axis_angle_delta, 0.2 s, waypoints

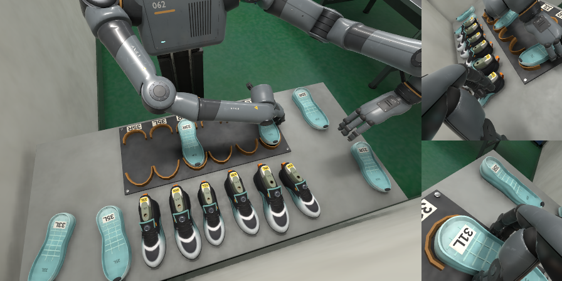R 318 280 39, -5 -12 -99, -3 99 -12, 56, tips 17 5 124, 26 78 125, 6 77 124, -15 79 121. L 529 456 235, 0 14 -99, -8 99 14, 83, tips 17 3 123, 28 -97 125, 6 -96 124, -17 -97 121. Base. Camera 755 -109 796, -47 15 -87, 29 96 1

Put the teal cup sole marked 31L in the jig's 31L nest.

right position: -0.4 0.0 -0.5; rotation: 0.06 1.00 -0.02 3.0; gripper: 4.1; thumb: 0.3 4.3 -0.9; index: -0.2 -2.7 -0.7; middle: 0.0 -1.2 -0.4; ring: 0.0 -0.5 -0.1
left position: 0.0 0.0 0.0; gripper: 8.3; thumb: 0.0 0.0 0.0; index: 0.0 0.0 0.0; middle: 0.0 0.0 0.0; ring: 0.0 0.0 0.0
base: 0.0 0.0 0.0
